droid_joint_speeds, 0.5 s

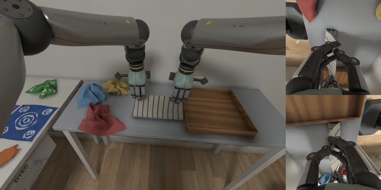R joints 118 13 -125 74 -67 38 -29, 625 -108 116, -3 8 -100, -100 1 3, 0, tips 0 -7 145, 23 -6 144, 0 9 149, -23 -3 144. L joints 118 7 -126 71 -65 40 -27, 626 64 118, -3 -7 -100, 100 -2 -2, 0, tips 0 7 145, 23 6 144, 0 -8 149, -23 2 145. Torso joints 615. Base. Camera 140 7 550, 75 7 -66, 9 -100 0

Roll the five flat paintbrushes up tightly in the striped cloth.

[-0.10, -0.19, -0.16, -0.39, -0.02, 0.24, -0.19, 1.00, 0.000, 0.000, 0.000, 0.000, 0.000, 0.000, 0.000, 0.000, 0.000, 0.000, 0.000, 0.000, -0.11, -0.21, -0.20, -0.44, -0.01, 0.29, -0.21, 1.00, 0.000, 0.000, 0.000, 0.000, 0.000, 0.000, 0.000, 0.000, 0.000, 0.000, 0.000, 0.000, 0.000, 0.000, 0.000, 0.000]
